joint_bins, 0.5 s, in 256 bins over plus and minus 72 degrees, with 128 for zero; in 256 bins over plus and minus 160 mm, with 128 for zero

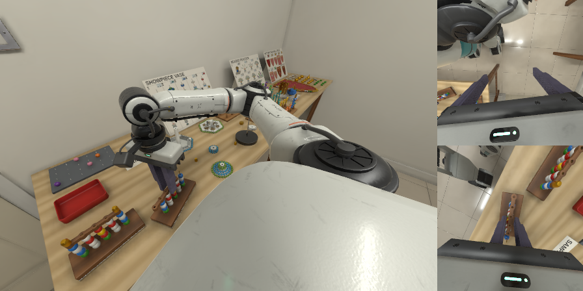R joints 81 57 -74 121 -89 100 -37, 380 -230 102, -1 1 -100, 98 20 0, 22. L joints 20 117 29 136 -35 101 -126, 195 285 290, 0 0 -100, 0 100 0, 128. Torso joints 286. Base. Head -60 39. Camera 113 -74 486, 39 -67 -63, -87 -50 0

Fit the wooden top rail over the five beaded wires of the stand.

128 128 128 128 127 128 129 17 128 128 128 128 128 128 128 255 128 128 128 128 128 128
